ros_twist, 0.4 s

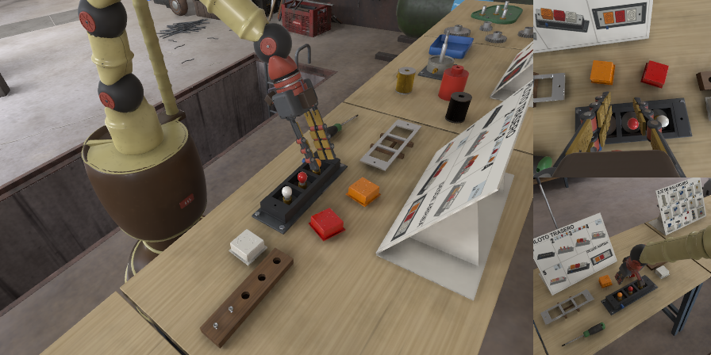R 659 113 116, 45 -3 -89, -7 -100 0, 39. Base. Camera 1005 -461 628, -51 56 -65, 78 62 -8

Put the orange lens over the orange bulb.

twist: {linear: {x: 0.191, y: 0.089, z: -0.029}, angular: {x: 0.01, y: -0.02, z: -0.24}}
gripper: {position: 0.076}
cmd_vel: {linear: {x: 0.000, y: 0.000}, angular: {z: 0.000}}
